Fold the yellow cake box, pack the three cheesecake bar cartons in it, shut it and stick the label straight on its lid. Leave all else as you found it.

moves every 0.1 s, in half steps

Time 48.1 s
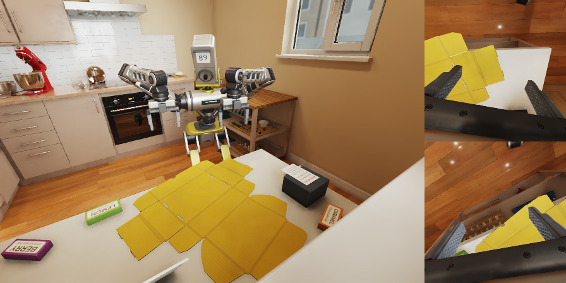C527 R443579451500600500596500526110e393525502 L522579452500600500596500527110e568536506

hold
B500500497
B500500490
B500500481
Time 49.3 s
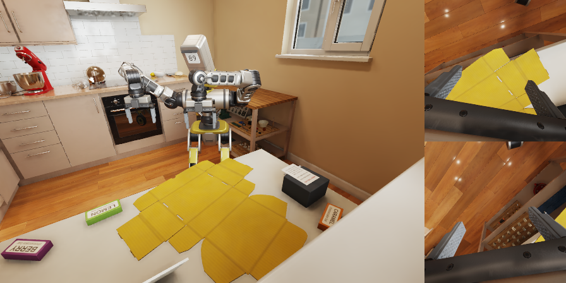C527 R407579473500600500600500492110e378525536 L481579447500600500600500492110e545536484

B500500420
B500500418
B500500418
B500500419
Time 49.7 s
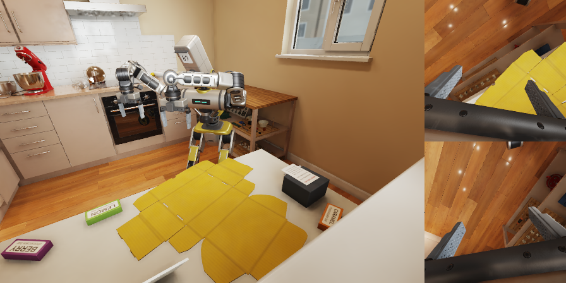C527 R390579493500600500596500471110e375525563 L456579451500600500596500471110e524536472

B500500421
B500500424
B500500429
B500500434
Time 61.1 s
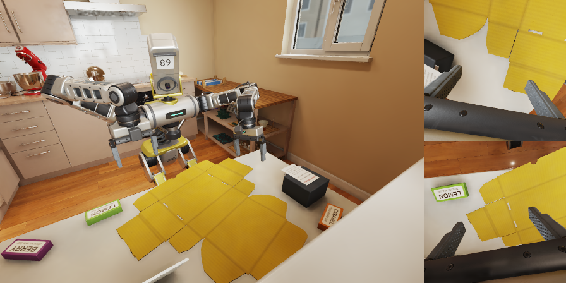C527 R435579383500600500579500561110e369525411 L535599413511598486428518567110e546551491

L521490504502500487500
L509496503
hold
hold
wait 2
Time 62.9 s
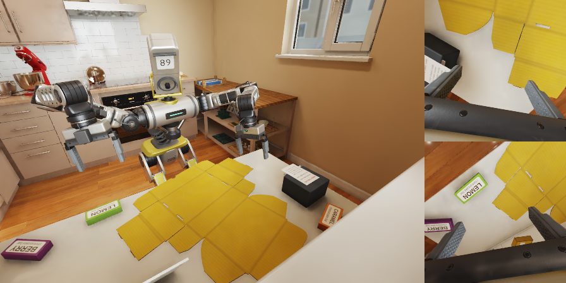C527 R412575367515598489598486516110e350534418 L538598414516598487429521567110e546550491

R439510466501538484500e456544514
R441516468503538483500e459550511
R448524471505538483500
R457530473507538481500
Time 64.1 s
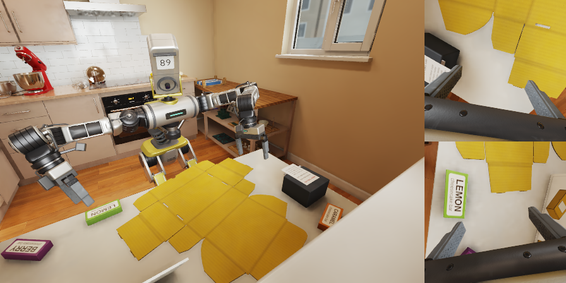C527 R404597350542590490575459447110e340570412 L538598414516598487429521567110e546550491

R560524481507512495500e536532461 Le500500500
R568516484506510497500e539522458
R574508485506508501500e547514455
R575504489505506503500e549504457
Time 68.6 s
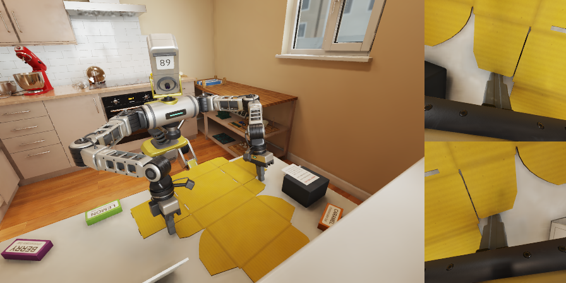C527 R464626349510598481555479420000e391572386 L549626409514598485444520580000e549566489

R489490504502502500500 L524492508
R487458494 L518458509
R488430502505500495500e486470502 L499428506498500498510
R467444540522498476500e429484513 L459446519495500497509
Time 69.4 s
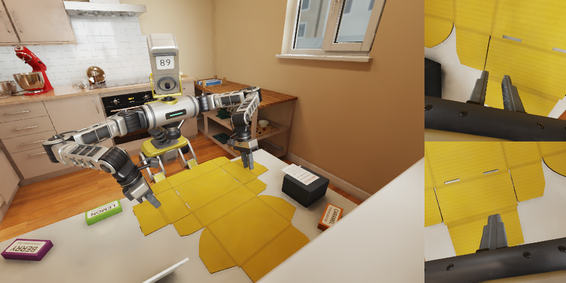C527 R448615369544588515553488416000e361573395 L533617420518596477447529580024e552557498

R423490603553490446500 L399508548491500495508
R422486601553490446500 L399506548491500495500
R427486592550492449500 L399506548491500495509
R453490557533496466500 L399506548491500495500
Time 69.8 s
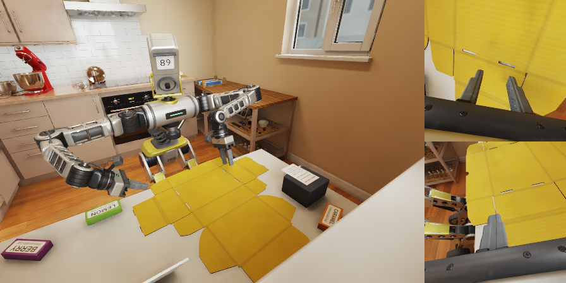C527 R432612390571554546555498417000e340574412 L511618430522593470448537577041e550555497

L401506548491500494508
R499500504 L401508548489500494500e459482440
L404512545486500492503e445482429
L429520535474500482500
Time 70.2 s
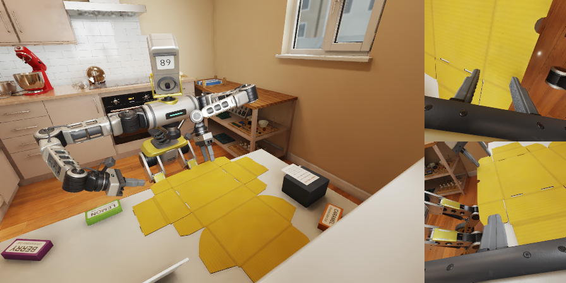C527 R430612393574547549556499417000e338573415 L490620441526589462451546574052e542552484

L455530522461500472500
L478536512452500468500
L489536506449500466500e376516408
L496522501464500478500e400504441
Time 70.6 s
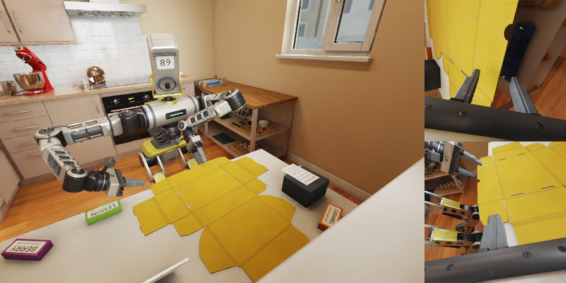C527 R430612393573547549556500417000e338573415 L484627444544564437465577553052e520554465

hold
L500500500498500500500
hold
L500500498
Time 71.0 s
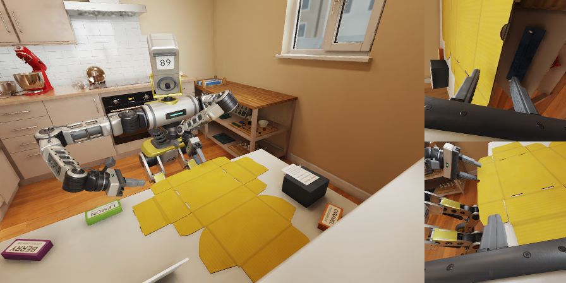C527 R430612393573547549556500417000e338573415 L484628444546558432468582548052e514554462

L510500486
L517500471500498500500
L520500462
L518500462500498500482
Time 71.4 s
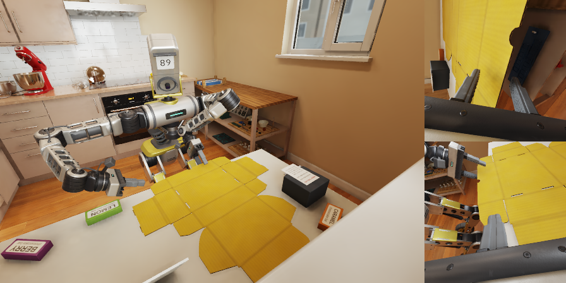C527 R430612393573547549556500417000e338573415 L487628439546558433468582548052e517552464

L512490478
L503482495500500500480
L498478502
L498478500500500500490
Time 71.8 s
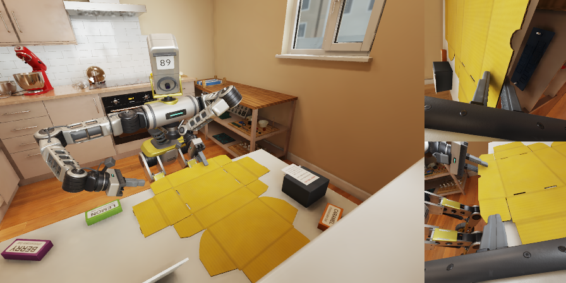C527 R430612393573547549556500417000e338573415 L488624436547557433468582547019e519549466

L500476498500500500491
L502478498502500500494
L502486500502500502494
L500496500502500502494
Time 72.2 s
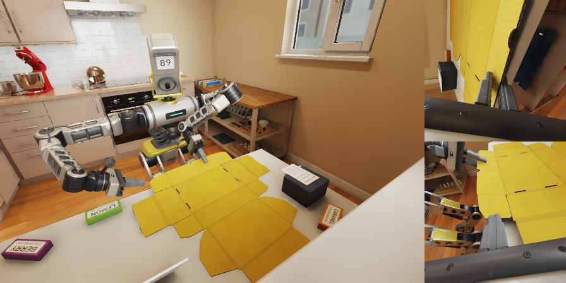C527 R430612393573547549556500417000e338573415 L488620436547557433468582547012e521546468

hold
hold
hold
hold
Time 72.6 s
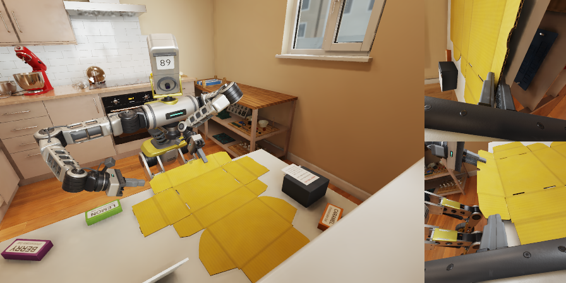C527 R430612393573547549556500417000e338573415 L488620436547557433468582547005e520546468

hold
hold
L504496497521500513490
L505490495537500526500
L507488493544500531500
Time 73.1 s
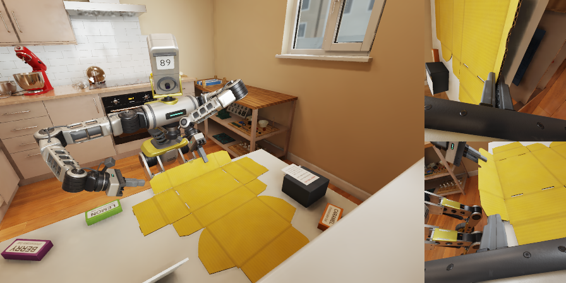C527 R430612393573547549556500417000e338573415 L489618435540572443459570559003e527544474

L506490491546500530500
L508490488546500532500
L508492490544498531500
L508496490544498531500
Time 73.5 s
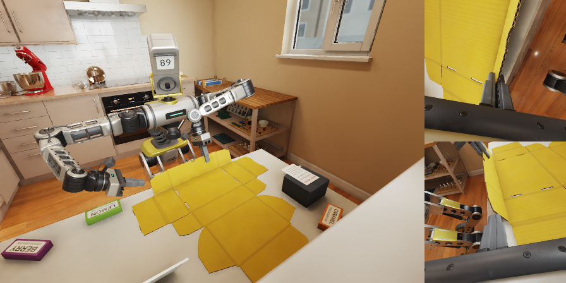C527 R430612393573547549556500417000e338573415 L490616432522593470447537576002e538545484

L508498488544500531500
L508500488544500531500
R504504501 L508502488540500530500
R520522511502498500500 L505502493526500518500
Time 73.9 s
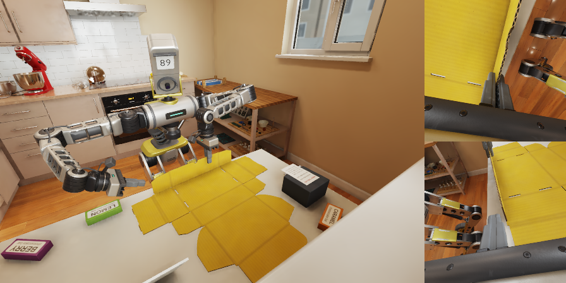C527 R430612393573547549556499417000e338573414 L492615430503600496443505582002e541551483

R538540522502496500500
R546534520 L500504502502500502500
R546520510
R544508486
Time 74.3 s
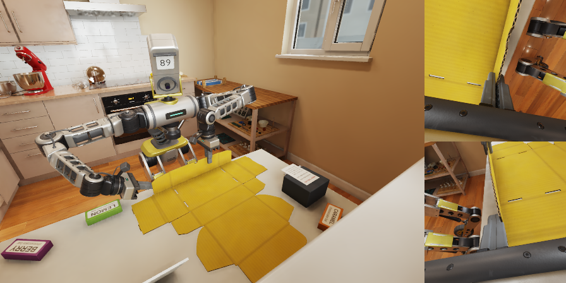C527 R441619396573546551557500418000e343575409 L492615430500600500443500582002e540552483

R545504468
R554500462
R565500468498500500500
R571500485498494500500e559510457
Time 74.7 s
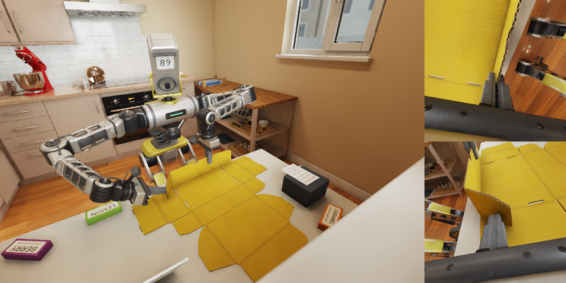C527 R453619389572547551558500419000e352579401 L492615430500600500442500582002e540552483

R572500506500488500500e560506461
R566500527500482500500e561506465
R557500545500478500500
R541500558500476500500
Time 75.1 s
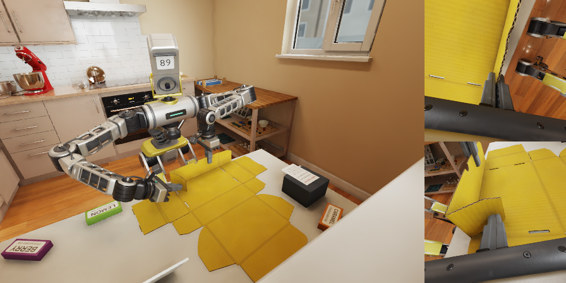C527 R465619394565547560568500426000e366581393 L492615430500600500442500582002e541552483

R527498562500478498500
R511500561500486500500
R498498547
R479484498500502500500
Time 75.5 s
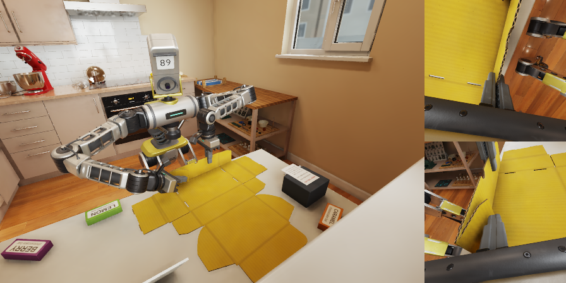C527 R467618406558547566575500434000e368581392 L492615430500600500443500582002e541552483

R464468447500504500500
R457460420500504500500
R455460417500506500500 L498500500
R447462416496514503500 L497482505505500503500e496488501
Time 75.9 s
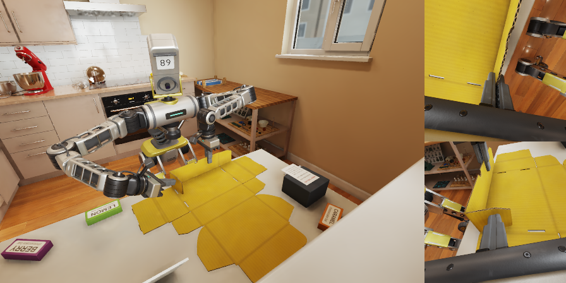C527 R459611392560547564573500431000e364579394 L492615430500600500443500582002e541552483

R438466414493524507500 L494460509509500506500
R442472413492528512500 L492446512512500508500
R457480418495528515510 L490446510514500508500
R481490438513530526500 L492446510514500508500
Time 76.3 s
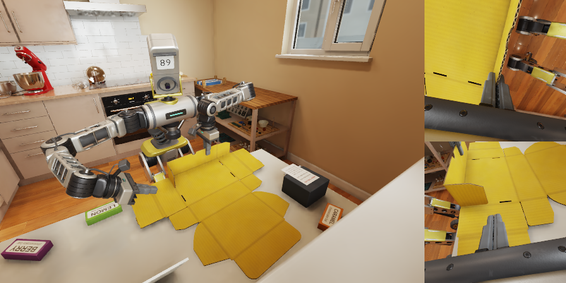C527 R447605372568556548556504417010e358576397 L490603432495599509443490581002e539549483

R499502462531534539517e524486484 L492448510512500508500
R516512473543536545500e539486477 L492446510512500508500
R524512475543536545508e546488476 L492450510512500508500
R528516477543536545500e553492476 L495468507e493492497
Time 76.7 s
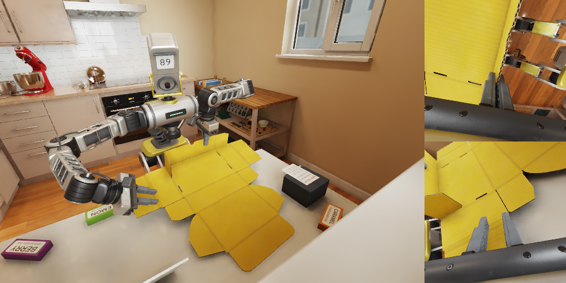C527 R450606367562561549530539413025e366573392 L488593434489598515444481580002e538545483

R528516477543536545509e559492477 Le496498499
R528516477543536545500
R530512476542536543508
R529514479542536543500 L500500500502500502500
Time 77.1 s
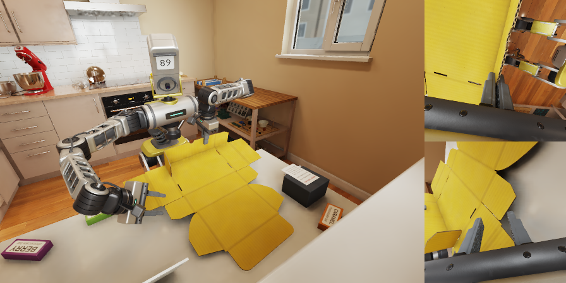C527 R457610361554564555485571431042e380572388 L488592434489598516444480580002e537545483

R527516481543536545508
R524516484543536545500
R522518486538532540500
R518532489523520524500
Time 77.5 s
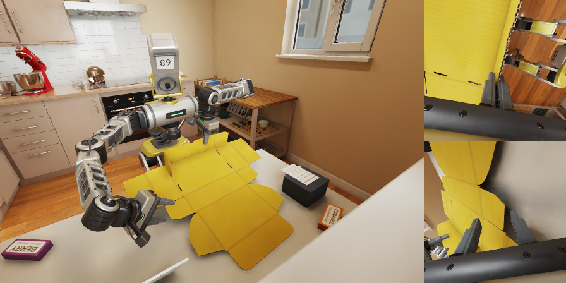C527 R461614358549563561449577462050e396573386 L488592434489598517444480580002e537545483

R515544491
R507532493
R502512498
hold
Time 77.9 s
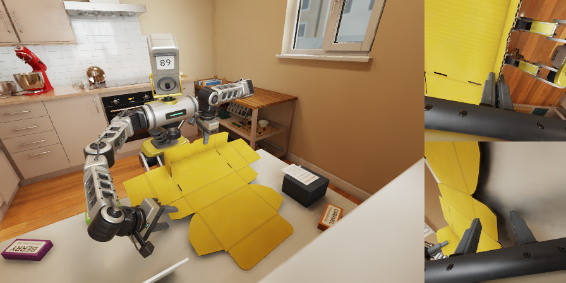C527 R463619357549563561448577463050e401576386 L488592434488598517444480580002e537545483

hold
R516500509
R532500519
R537498526
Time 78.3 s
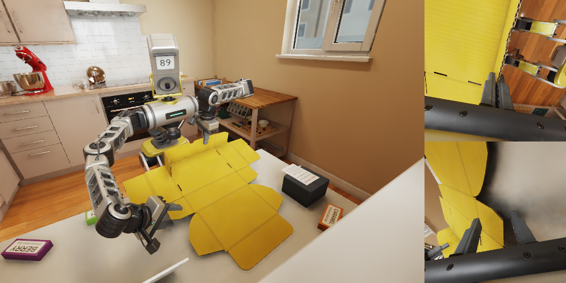C527 R467619359549563561448577463050e401576386 L488592434488598517444480580002e537545483

R535498524500500500483
R524494518
R519488513502500500481
R514484510
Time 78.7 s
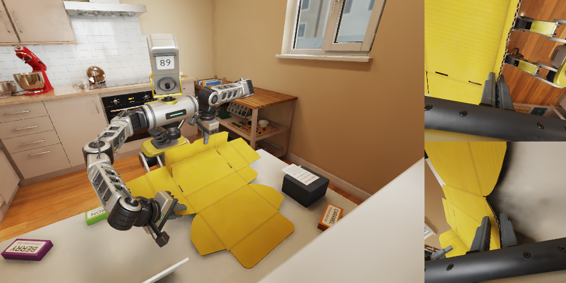C527 R472617363548563561447577463017e401575386 L488592434489598517443480580002e537545483

R512484510500500500491
R510484508500500500483
R507486505 L498500500502502500500
R505492505 L500500500
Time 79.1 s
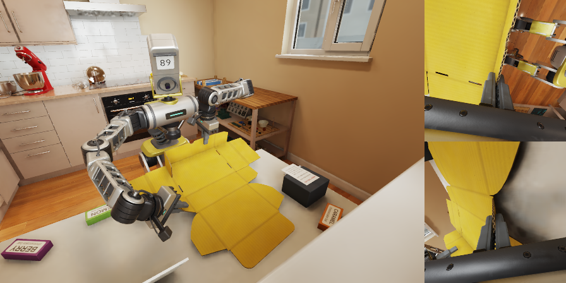C527 R474614364549563560446576465003e400574386 L488592434489598517443479579002e537545483

R501496504500496498500
R501498504
hold
hold
hold
